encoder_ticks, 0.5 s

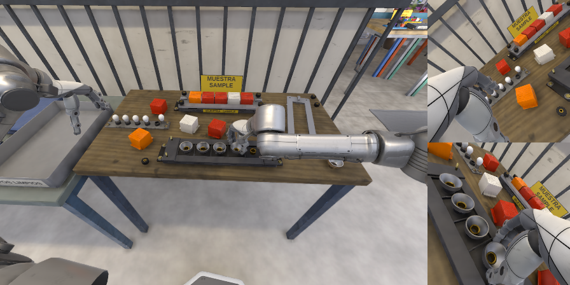R joints 70 42 -82 116 40 -61 63, 603 12 906, 1 -1 -100, 79 61 0, 45, tips 13 18 134, 26 79 135, 6 79 136, -11 47 60. L joints 8 65 21 135 66 -98 34, 487 467 1068, 0 0 -100, -100 0 0, 104, tips 9 10 133, 25 -112 135, 7 -113 135, -11 -113 131. Torso joints 709. Base. Head 11 46. Camera 134 17 1408, 68 13 -72, 18 -98 0
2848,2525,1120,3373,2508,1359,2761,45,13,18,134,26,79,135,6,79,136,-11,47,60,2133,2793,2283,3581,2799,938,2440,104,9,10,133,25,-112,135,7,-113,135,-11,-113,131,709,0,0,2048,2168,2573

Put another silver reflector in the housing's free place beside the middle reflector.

2840,2521,1117,3366,2498,1363,2760,31,13,18,135,26,78,135,6,78,136,-11,47,60,2133,2793,2283,3581,2799,939,2440,104,9,10,133,25,-112,135,7,-113,135,-11,-113,131,709,0,0,2048,2168,2573
